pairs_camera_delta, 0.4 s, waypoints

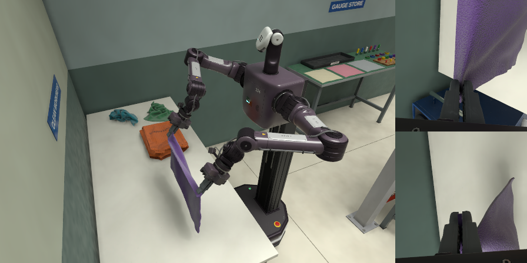R -145 17 1281, -56 76 33, 73 27 62, 3. L 12 238 978, -59 76 25, 71 35 62, 4. Base. Camera 1921, -3 -80 -60

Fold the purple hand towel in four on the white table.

R: position x=+0 y=+0 z=+1 rotation rx=+0.5 ry=-0.2 rz=+0.2 grip=-2 | L: position x=+1 y=-1 z=+0 rotation rx=-0.1 ry=-0.2 rz=+0.1 grip=-2 | base forward=+0 left=+0 turn_left=+0.0
